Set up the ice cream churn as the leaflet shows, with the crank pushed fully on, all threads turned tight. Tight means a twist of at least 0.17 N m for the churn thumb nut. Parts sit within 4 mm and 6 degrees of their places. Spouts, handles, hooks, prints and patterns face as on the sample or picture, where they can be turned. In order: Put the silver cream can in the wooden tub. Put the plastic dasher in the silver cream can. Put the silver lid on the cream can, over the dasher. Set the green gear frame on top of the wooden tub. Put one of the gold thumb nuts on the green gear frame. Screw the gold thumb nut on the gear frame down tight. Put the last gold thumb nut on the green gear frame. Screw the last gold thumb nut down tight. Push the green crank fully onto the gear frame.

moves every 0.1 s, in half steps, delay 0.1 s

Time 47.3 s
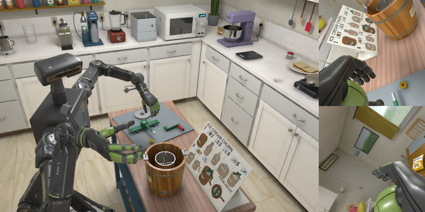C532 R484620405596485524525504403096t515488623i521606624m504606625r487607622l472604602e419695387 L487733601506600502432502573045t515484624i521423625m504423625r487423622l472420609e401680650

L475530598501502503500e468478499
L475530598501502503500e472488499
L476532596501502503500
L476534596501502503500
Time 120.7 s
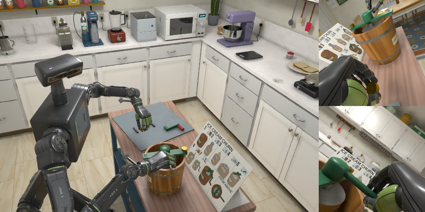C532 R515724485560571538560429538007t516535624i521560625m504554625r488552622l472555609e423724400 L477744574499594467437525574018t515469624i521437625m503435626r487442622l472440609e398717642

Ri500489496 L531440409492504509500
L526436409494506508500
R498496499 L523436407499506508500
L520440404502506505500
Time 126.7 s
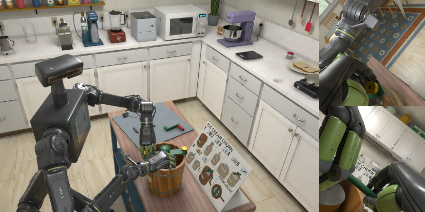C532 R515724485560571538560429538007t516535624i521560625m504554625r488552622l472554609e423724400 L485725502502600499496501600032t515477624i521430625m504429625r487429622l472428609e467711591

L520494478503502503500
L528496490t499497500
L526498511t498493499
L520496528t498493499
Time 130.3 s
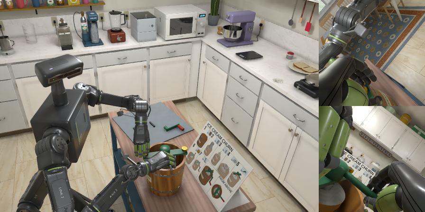C532 R515724485560571538560429538007t515535624i521560625m504554625r488552622l472554609e423724401 L476725504500600500498500600031t515477624i521431625m504431625r487426622l472428609e466712594

L525498467i500499500
L546498470r499500500
L548498486r500499500
L535498504
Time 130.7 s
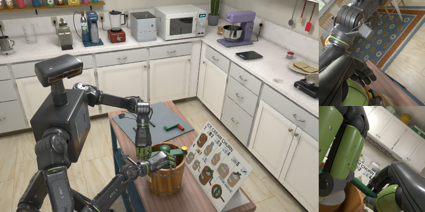C532 R515724485560571538560429538007t515535624i521560625m504554625r488552622l472554609e423724401 L481725499500600501497499600032t515477624i521430625m504430625r488430621l472428609e468711588

L520496519r500499500
L506496527t494497500
L497498518t495497500
Lt499499500
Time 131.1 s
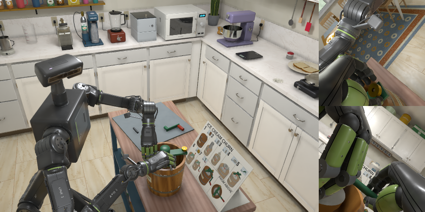C532 R515724485560571538560429538007t515535624i521560625m504554625r488552622l472554609e423724401 L486725501500600501497499600033t516477624i521430625m504430625r488429621l472428609e468711589

hold
hold
L517496501
L532494503
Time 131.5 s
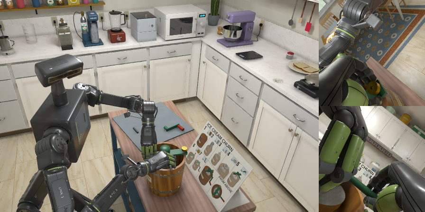C532 R515724485560571538560429538007t515535624i521560625m504554625r488552622l472554609e423724401 L486725502500600501498499600032t514476624i521430625m504430625r487429621l472428609e467711590

L524496510
L505498519
L487498514
L474498504
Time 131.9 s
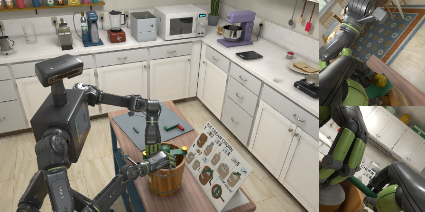C532 R515724485560571538560429538007t515535624i521560625m504554625r488552622l472554609e423724401 L490725504500600500497500600033t514476624i521427626m504430625r487429621l472428609e468710590

Rm500496498 L463498499499502502500
L458498501i500505499
L458498501500500500500i500506499
L455500503
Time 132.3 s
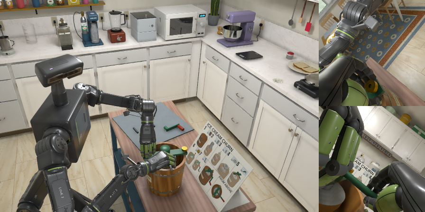C532 R515724485560571538560429538007t515535624i521560625m504554625r488552622l472554609e423724400 L483725504499600500498500600034t514476624i521429625m503426626r487429621l472428609e467711592

L458500506i500500501m501505499
L465500506r501503500e496498509
L479500493m500501500r501505500
L498498475r501505500
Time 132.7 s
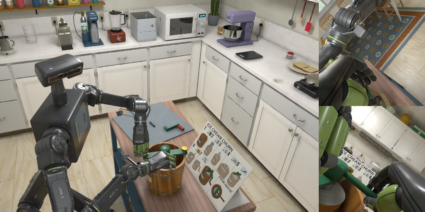C532 R515724485560571538560429538007t515535624i521560625m504554625r488552622l472554609e423724401 L476725504500600500498500600031t514476624i521430626m504430625r487427622l472428609e466712594

L523498466m500499500r500502500
L546498470i500500499
L548498486r500499500
L539498501
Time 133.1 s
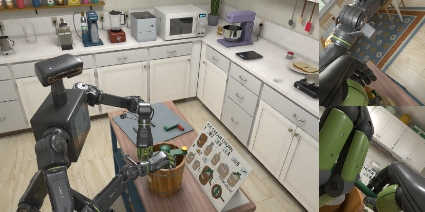C532 R515724485560571538560429538007t515535624i521560625m504554625r488552622l472554609e423724401 L482725498499600500498500600032t516477624i521430625m504430625r488430622l472428609e468711588

L536498502r500499500
L537498501t493496499
L530498511t493492499
L519498528t496492499
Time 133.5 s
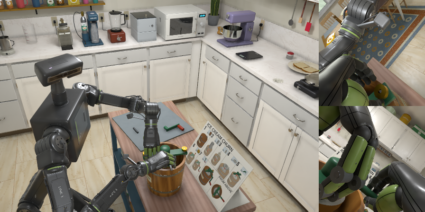C532 R515724485560571538560429538007t515535624i521560625m504554625r488552622l472554609e423724401 L490725499499600500498500600035t515480624i521430625m504429625r488429622l472428609e469709586

L505498535t499497500
L491498531t501500500
L478498515t502501500
L470498500
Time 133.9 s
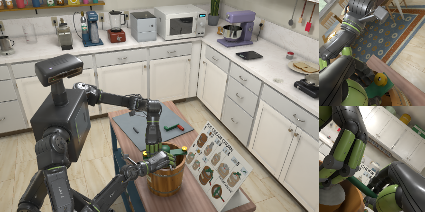C532 R515724485560571538560429538007t515535624i521560625m504554625r488552622l472554609e423724401 L490725505500600500498500600031t514476624i521429625m504429625r488429622l472428609e468710591

L460498496t501501500i501502500
L456498501i501504500
L455500503i501505500
L455500503i500503500
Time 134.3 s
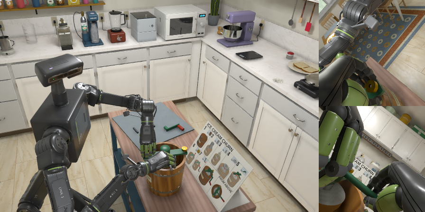C532 R515724485560571538560429538007t515535624i521560625m504554625r488552622l472554609e423724401 L483725504500600500497500600034t515477624i521429625m504426626r488429622l472428609e467711592

L460500507i499500500m500505499
L465500506i500499500
L477498492m500501500r501505499
L496498474r500505499
